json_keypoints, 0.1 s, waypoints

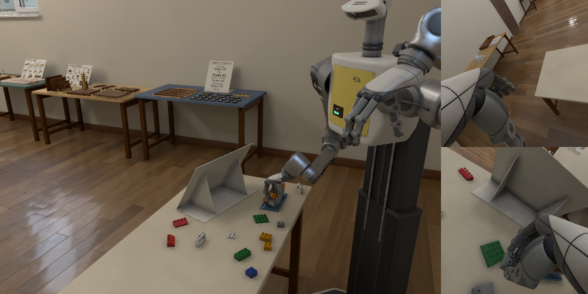R 259 -278 114, 0 0 -100, 44 -90 0, 26, tips 15 29 134, 25 71 136, 7 71 135, -11 47 60. L 402 451 666, 0 0 -100, -100 0 0, 104, tips 9 10 133, 25 -112 135, 6 -113 135, -11 -113 131. Base. Camera 940 1059 917, -29 -89 -34, -95 32 -2
{"right": {"points": [258.9, -278.8, 233.6, 248.9, -257.8, 113.7, 269.2, -298.8, 113.5], "thumb": [15.1, 29.2, 133.8], "index": [25.4, 71.1, 135.7], "middle": [6.6, 71.2, 135.2], "ring": [-10.7, 46.7, 60.3]}, "left": {"points": [401.9, 451.1, 786.0, 340.3, 450.7, 665.9, 464.0, 450.7, 666.1], "thumb": [8.8, 10.0, 133.1], "index": [24.9, -112.4, 134.9], "middle": [6.5, -112.6, 135.3], "ring": [-11.3, -113.2, 131.3]}, "base": [0.0, 0.0, 0.000]}

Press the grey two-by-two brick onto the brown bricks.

{"right": {"points": [226.1, -343.2, 240.0, 217.8, -330.8, 120.0, 234.0, -356.6, 120.1], "thumb": [16.6, 54.7, 124.8], "index": [23.4, 57.1, 130.8], "middle": [6.0, 57.6, 130.0], "ring": [-10.7, 46.1, 60.6]}, "left": {"points": [402.3, 451.6, 785.9, 340.7, 451.0, 665.8, 464.4, 451.0, 666.0]}, "base": [0.5, 0.3, 0.000]}
